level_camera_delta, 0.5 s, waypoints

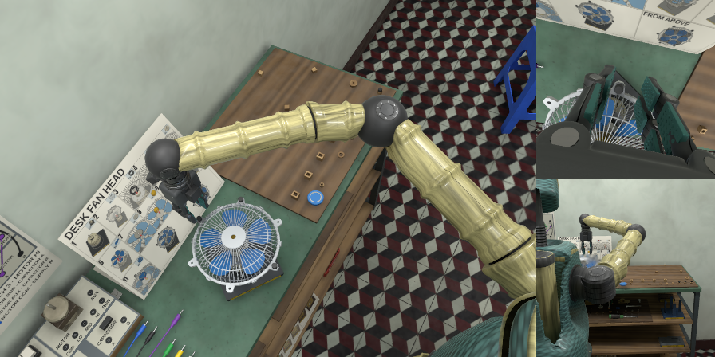R -303 1012 538, 1 100 1, 57 -1 82, 37. Base. Camera 1201, -9 85 52, 99 11 0

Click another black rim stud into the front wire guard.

R642515625500509500500 B500500500
